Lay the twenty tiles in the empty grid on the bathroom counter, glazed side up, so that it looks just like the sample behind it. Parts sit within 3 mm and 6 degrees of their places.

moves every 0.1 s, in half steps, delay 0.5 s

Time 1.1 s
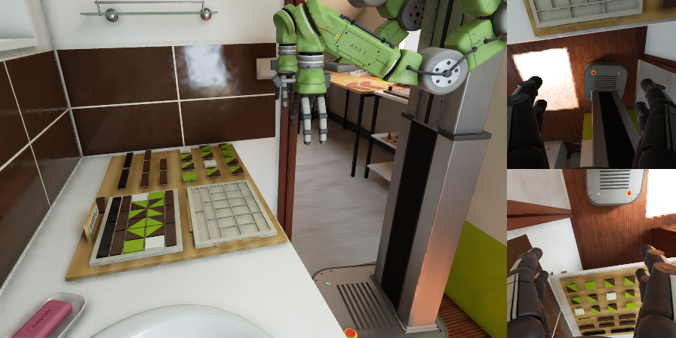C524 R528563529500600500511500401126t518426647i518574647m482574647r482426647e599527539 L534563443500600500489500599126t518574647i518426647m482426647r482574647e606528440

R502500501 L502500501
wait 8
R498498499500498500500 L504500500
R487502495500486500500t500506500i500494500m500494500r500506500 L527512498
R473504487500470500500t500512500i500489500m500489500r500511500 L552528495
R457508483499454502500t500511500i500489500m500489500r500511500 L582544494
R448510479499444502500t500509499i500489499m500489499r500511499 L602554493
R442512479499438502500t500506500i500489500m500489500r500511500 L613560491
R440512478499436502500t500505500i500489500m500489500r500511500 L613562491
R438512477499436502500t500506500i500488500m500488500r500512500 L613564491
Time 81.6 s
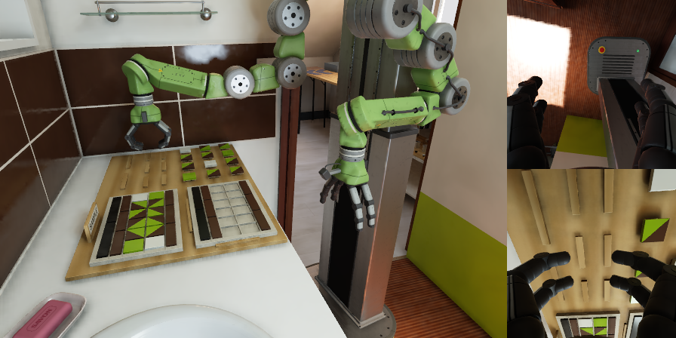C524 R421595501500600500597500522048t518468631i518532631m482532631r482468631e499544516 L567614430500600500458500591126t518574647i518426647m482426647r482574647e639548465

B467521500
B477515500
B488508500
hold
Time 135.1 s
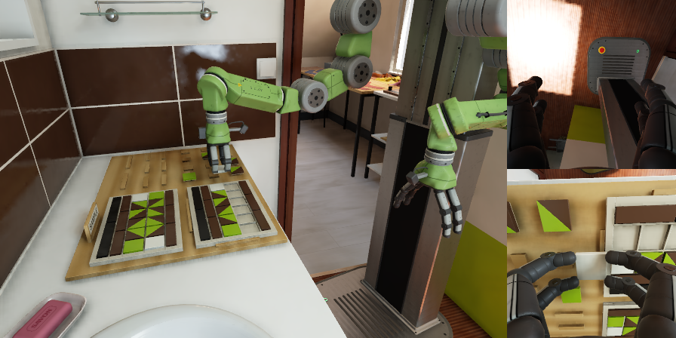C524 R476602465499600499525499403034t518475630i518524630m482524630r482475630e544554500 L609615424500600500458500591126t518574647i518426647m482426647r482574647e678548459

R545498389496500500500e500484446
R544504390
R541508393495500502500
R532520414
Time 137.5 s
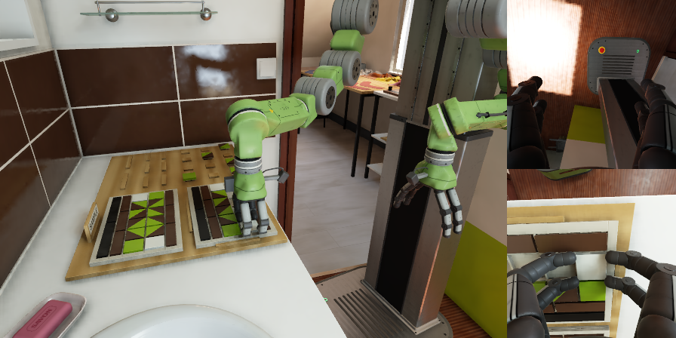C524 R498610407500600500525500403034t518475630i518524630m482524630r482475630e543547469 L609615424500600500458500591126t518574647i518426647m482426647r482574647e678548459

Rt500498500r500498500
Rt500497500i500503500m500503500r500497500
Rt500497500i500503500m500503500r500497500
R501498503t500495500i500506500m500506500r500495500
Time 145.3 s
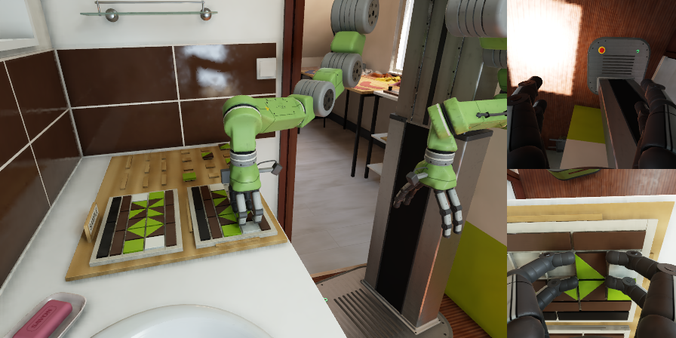C524 R495610417500600501526501403037t518472630i518526630m482526630r482473630e543550476 L609615424500600500458500591126t518574647i518426647m482426647r482574647e678548459

R487472587
R483480612
R481490624
R480496626501500498500e521508571 Le500502500
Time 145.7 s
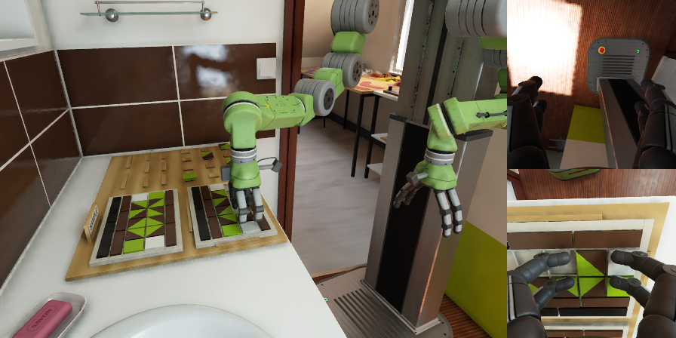C524 R494606419499600501526501403048t518467630i518531631m482532631r482468631e544549477 L609615424500600500458500591126t518574647i518426647m482426647r482574647e678548459

R480500626e521506566
R482502626e523504561 Le501500498
R481500624
R481502624500500500500
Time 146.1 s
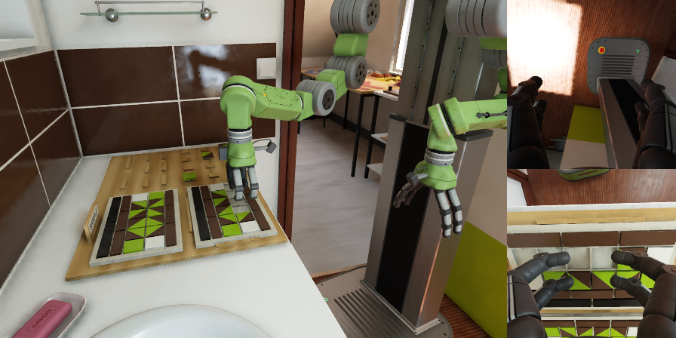C524 R491602440499600500526501403048t518467630i518531631m482532631r482468631e547553491 L609615424500600500458500591126t518574647i518426647m482426647r482574647e677548459

R479500623
R480502626
R480506626
R480514619
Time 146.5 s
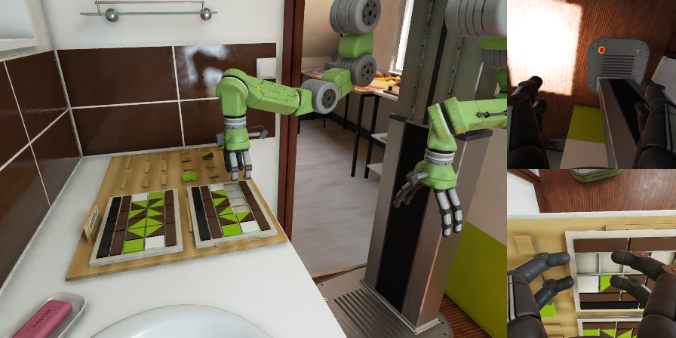C524 R488602462500600500526500403048t518467630i518531631m482532631r482468631e551554501 L609615424500600500458500591126t518574647i518426647m482426647r482574647e678548459

R485530595
R490540569
R495530535
R497510512
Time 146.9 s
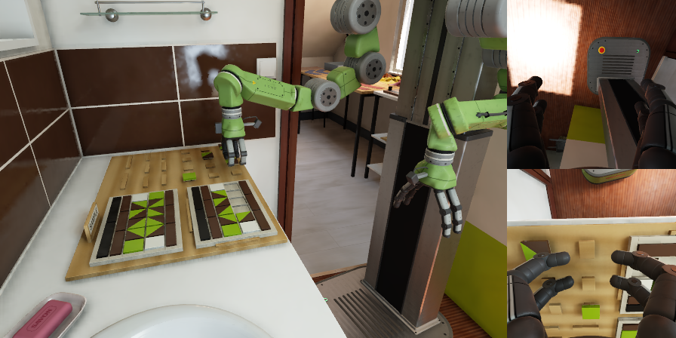C524 R484602488500600499526499403048t518467630i518531631m482532631r482468631e555555511 L609615424500600500458500591126t518574647i518426647m482426647r482574647e678548459

hold
hold
hold
hold
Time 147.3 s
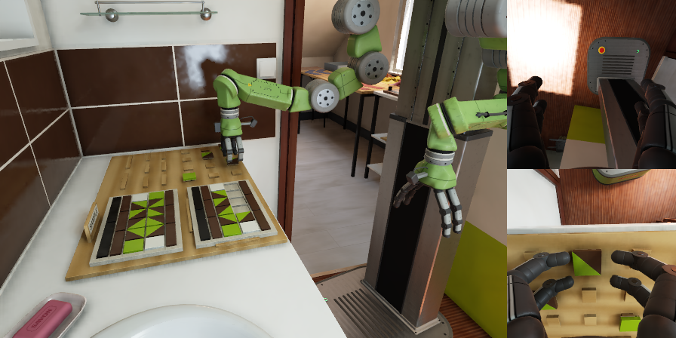C524 R481608506500600499526499403048t518467630i518531631m482532631r482468631e556556516 L609615424500600500458500591126t518574647i518426647m482426647r482574647e678548459

R500506500t500506501i500494500m500495500r500505500
R500512500500502500500t500511501i500490500m500489500r500511500
R500510500t500501500i500497499m500497499r500502499
R500502500500500500500t500503499i500494498m500494498r500506498
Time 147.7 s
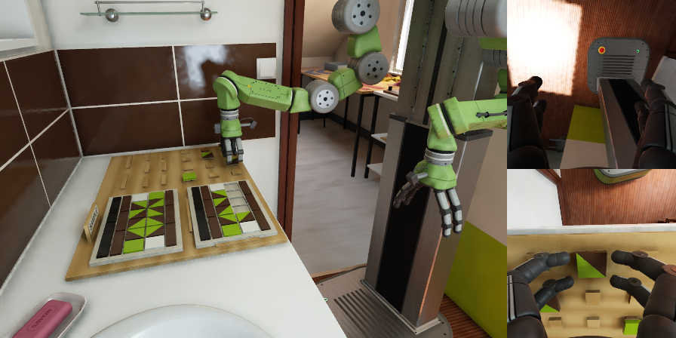C524 R481609507500600500526500403048t518467630i518531631m482532631r482468631e556557516 L609615424500600500458500591126t518574647i518426647m482426647r482574647e678548459

Rt500502498i500495498
hold
Rm500496499r500504499
Rt500503499i500495499r500505499
Ri500494498m500495498
